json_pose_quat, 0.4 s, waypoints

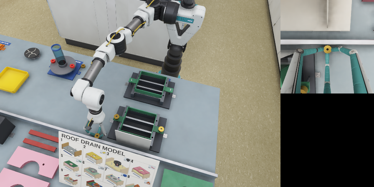R 838 -299 867, 19 0 -98, -49 -87 -9, 20, tips 0 -19 199, 15 13 199, -8 5 196. Base. Camera 1179 -15 1861, -55 -11 -83, -27 96 5
{"arm": {"position": [0.838, -0.299, 0.867], "rotation": [0.023, -0.961, 0.259, -0.092], "gripper": 0.020, "thumb": [0.000, -0.019, 0.199], "index": [0.015, 0.013, 0.199], "middle": [-0.008, 0.005, 0.196]}, "base": [0.000, 0.000, 0.000]}

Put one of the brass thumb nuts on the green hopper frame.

{"arm": {"position": [0.838, -0.299, 0.873], "rotation": [0.026, -0.961, 0.261, -0.090], "gripper": 0.006, "thumb": [0.000, -0.011, 0.197], "index": [0.008, -0.001, 0.195], "middle": [-0.007, 0.004, 0.196]}}
